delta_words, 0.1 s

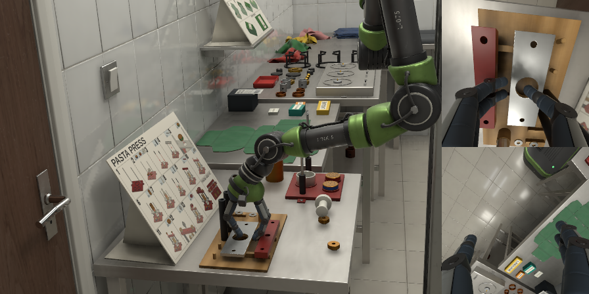R 547 413 2168, 0 100 0, -86 0 -51, 126, tips 0 -75 146, 12 74 147, -12 74 147. L 21 700 1399, -1 100 -4, -97 0 25, 25, tips 0 22 145, 12 -21 146, -12 -20 146. Base. Camera 1522, -2 32 95, 100 7 0

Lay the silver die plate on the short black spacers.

R right 0 tipaway 0m500500500 L right 7 down 1 near 2 open 1t500500500i500500500m500498501 B500500500
